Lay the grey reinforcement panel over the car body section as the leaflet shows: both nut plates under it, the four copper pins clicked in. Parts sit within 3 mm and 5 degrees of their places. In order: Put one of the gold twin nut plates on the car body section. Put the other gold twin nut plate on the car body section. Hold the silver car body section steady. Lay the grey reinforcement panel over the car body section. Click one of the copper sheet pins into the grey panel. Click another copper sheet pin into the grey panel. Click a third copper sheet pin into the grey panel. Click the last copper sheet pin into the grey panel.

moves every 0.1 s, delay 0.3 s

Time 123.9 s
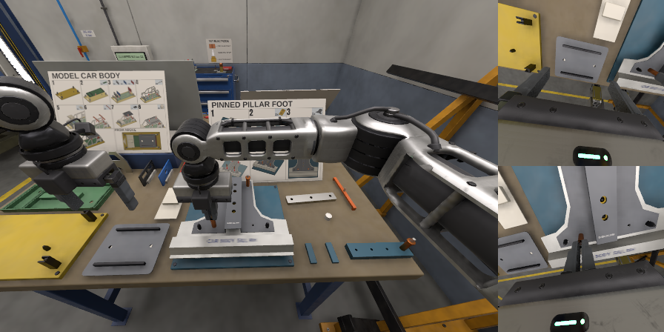C538 R476593310500600500600500501006e548536303 L422576305500600500600500499110e373521252 E500539

R501499500
hold
hold
hold
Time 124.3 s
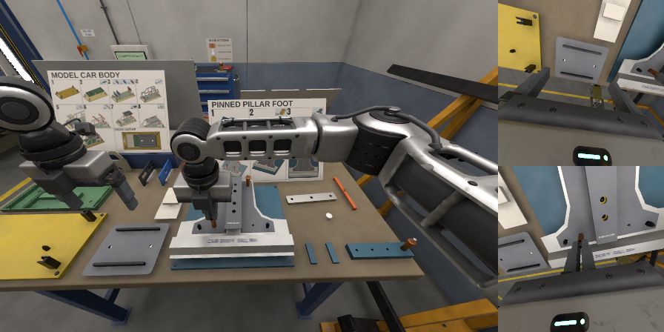C539 R476594309500600500600500501006e548535303 L422577305500600500600500499110e373521252 E500539

R501499499500500500515
hold
hold
hold
R500492500
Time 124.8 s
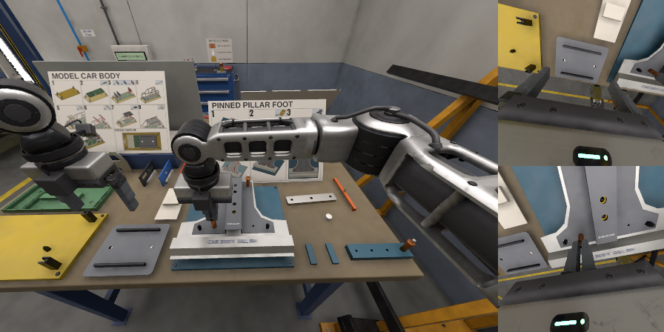C539 R477594309500600500600500501011e549535303 L422577305500600500600500499110e373521252 E500539

R503478500
R515473499
R534479497
R548489496
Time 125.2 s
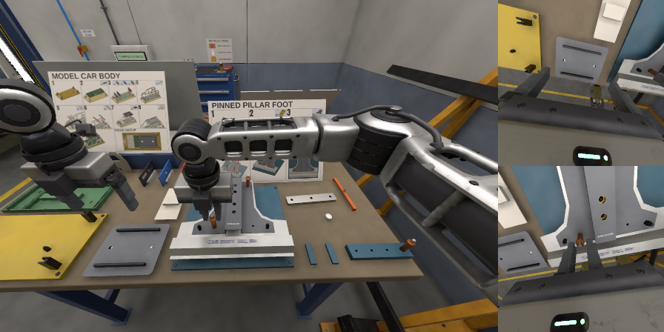C539 R477592309500600500600500501021e549535303 L422577305500600500600500499110e373521252 E500539

R553496495e553495494
R555500494e552498490
R555500494e551502486
R555500495e553503481
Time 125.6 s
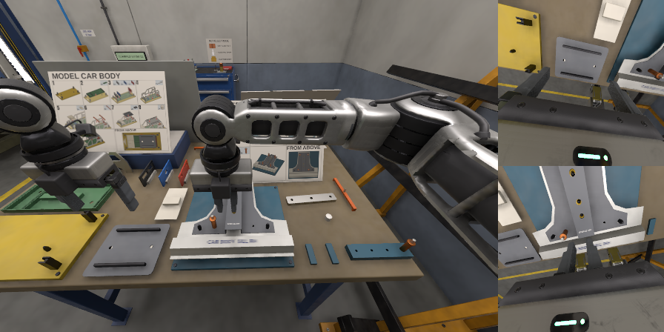C539 R490583308499600500600501501021e562531302 L422577305500600500600500499110e373521252 E500539

R555501495e552502476
R555501495e548500472
R555501495
R555501495
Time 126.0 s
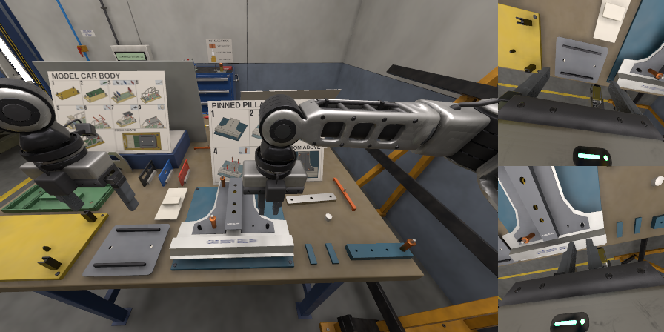C539 R513583305499600500600501501021e585530296 L422577305500600500600500499110e373521252 E500539

R554501494
R554500494
R554500495
R554500495
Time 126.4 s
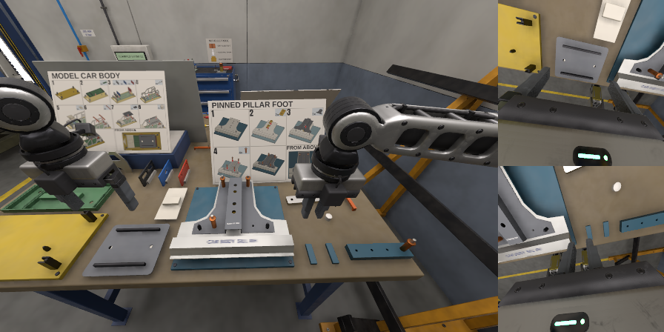C539 R538583303499600500600501501021e607531281 L422577305500600500600500499110e373521252 E500539

R554500495
R554500495
R554500495
R554502495
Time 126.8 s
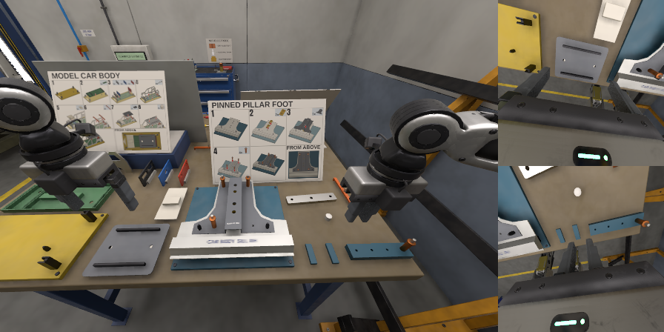C539 R561583300499600500600501501021e622533260 L422577305500600500600500499110e373521252 E500539

R552504495
R542513496
R527525498
R513531499
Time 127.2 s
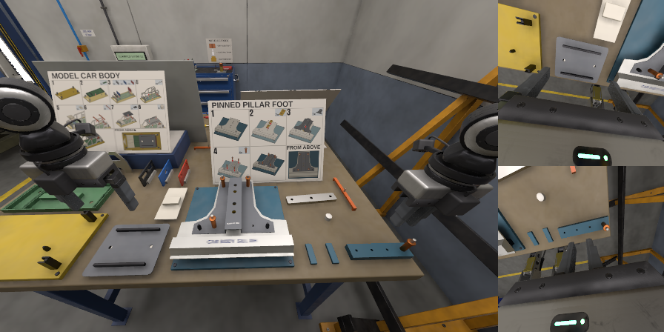C539 R585583298499600500600501501021e628535239 L422577305500600500600500499110e373521252 E500539

R504528500
R501523500
R500518500
R500512500
